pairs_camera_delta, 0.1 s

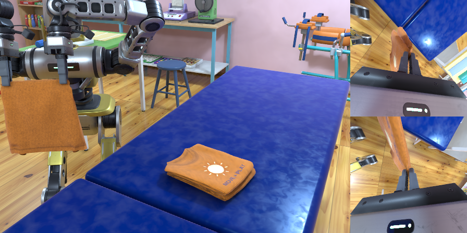R -494 -102 943, 5 99 13, 9 13 -99, 6. L -332 -110 956, 4 99 13, 8 13 -99, 6. Base. Camera 615, -1 -90 -43

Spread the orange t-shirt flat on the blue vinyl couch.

R: position x=+0 y=+0 z=+0 rotation rx=+0.0 ry=+0.1 rz=+0.1 grip=+1 | L: position x=+0 y=+0 z=+0 rotation rx=+0.0 ry=+0.1 rz=+0.1 grip=-1 | base forward=-14 left=+1 turn_left=-4.0
